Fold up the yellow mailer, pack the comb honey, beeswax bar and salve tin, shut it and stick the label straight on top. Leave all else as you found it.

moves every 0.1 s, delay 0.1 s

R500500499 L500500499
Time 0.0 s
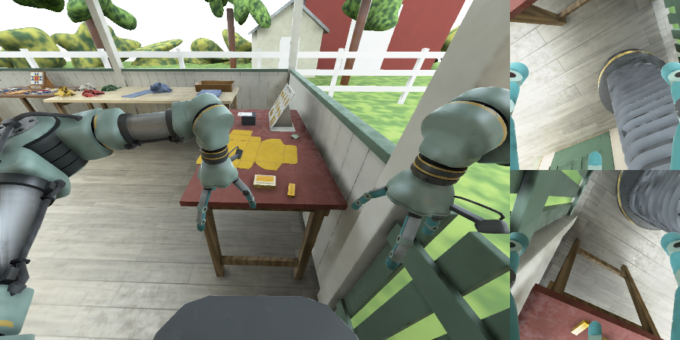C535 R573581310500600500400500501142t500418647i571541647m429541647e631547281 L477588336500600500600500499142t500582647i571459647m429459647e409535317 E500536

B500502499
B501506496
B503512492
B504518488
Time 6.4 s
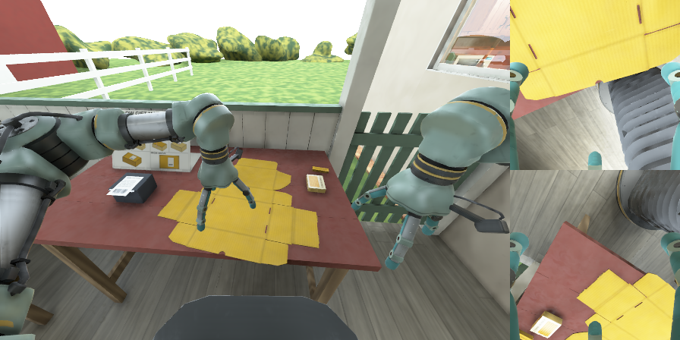C535 R573580310500600500400500501142t500418647i571541647m429541647e634547283 L477588336500600500600500499142t500582647i571459647m429459647e412535315 E500536

B513557462
B512553465
B510548468
B509543471
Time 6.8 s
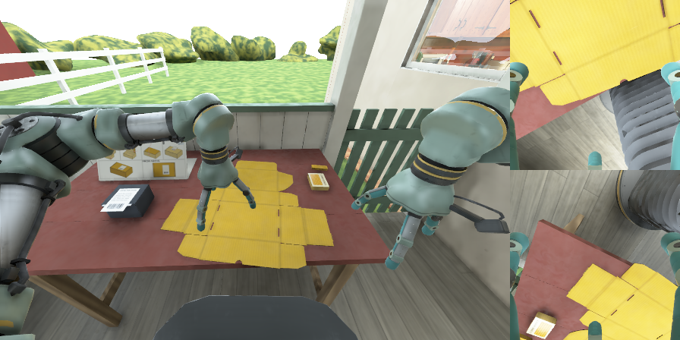C535 R573580310500600500400500501142t500418647i571541647m429541647e633547282 L477588336500600500600500499142t500582647i571459647m429459647e411535316 E500536

B508537474
B507532478
B506527483
B504521487
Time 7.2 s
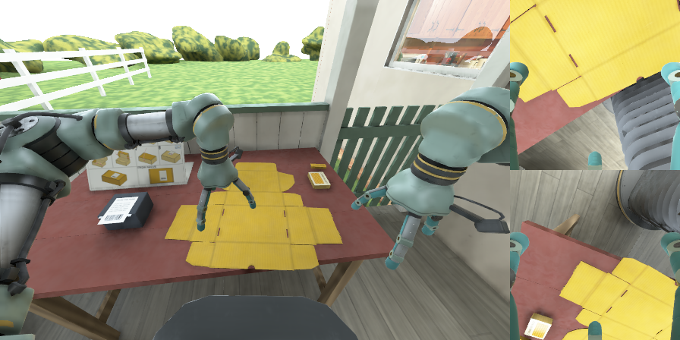C535 R573580310500600500400500501142t500418647i571541647m429541647e633547282 L477588336500600500600500499142t500582647i571459647m429459647e411535317 E500536

B503514490
B502508494
hold
hold
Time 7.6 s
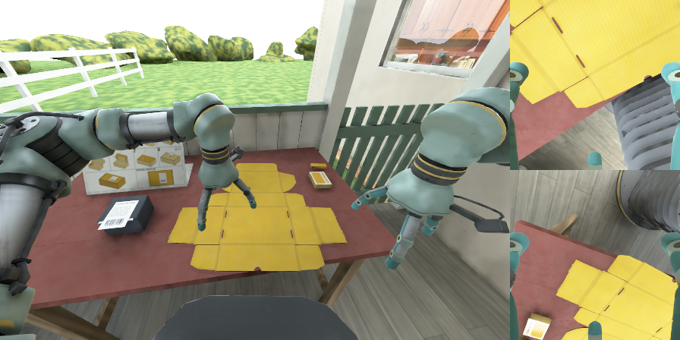C535 R573580311500600500400500501142t500418647i571541647m429541647e632547281 L477588336500600500600500499142t500582647i571459647m429459647e411535318 E500536

hold
hold
hold
hold
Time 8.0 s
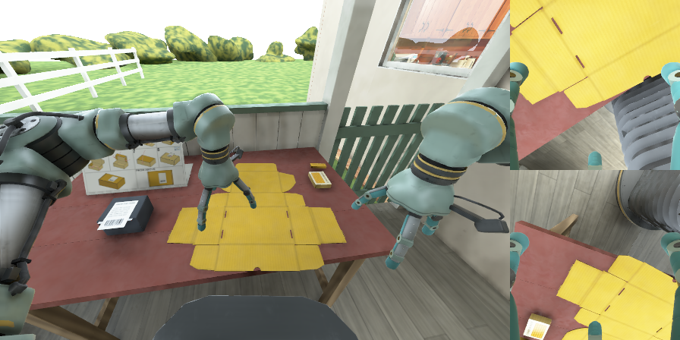C535 R573581311500600500400500501142t500418647i571541647m429541647e632547281 L477588336500600500600500499142t500582647i571459647m429459647e411535318 E500536

E500513
E499534
E499552
E498552
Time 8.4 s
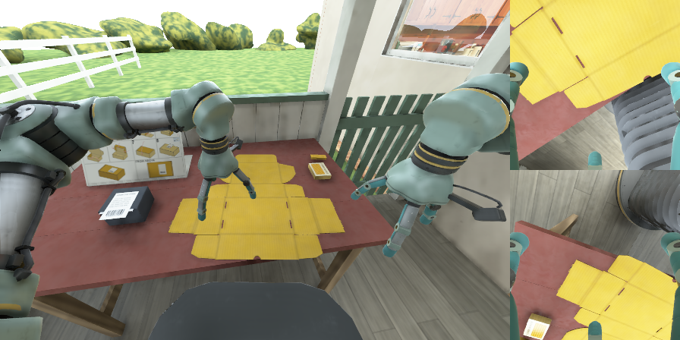C539 R573579311500600500400500501142t500418647i571541647m429541647e632546282 L477586337500600500600500499142t500582647i571459647m429459647e410533318 E500540

E499536
hold
hold
hold
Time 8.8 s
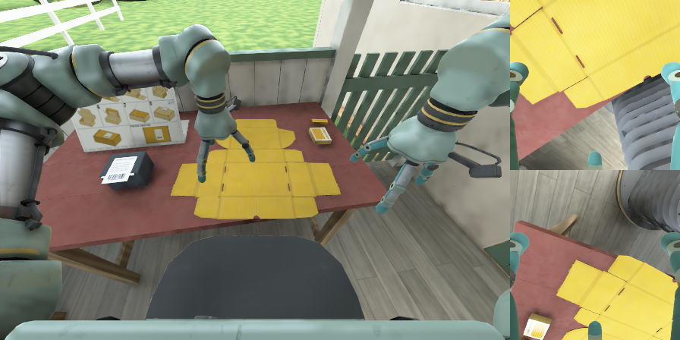C548 R572576314500600500400500500142t500418647i571541647m429541647e631543285 L476584338500600500600500500142t500582647i571459647m429459647e410531320 E500549

hold
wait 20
R495510516502487500500t500507500i494497500m506497500 L492513517500487497500t500493500i494503500m506503500
R489520533504473501500t500512500i490494500m510494500 L482526534500473494500t500488500i489506500m511506500
R484529547505462501500t500511500i490494500m510494500 L473537549499462492500t500489500i490506500m510506500
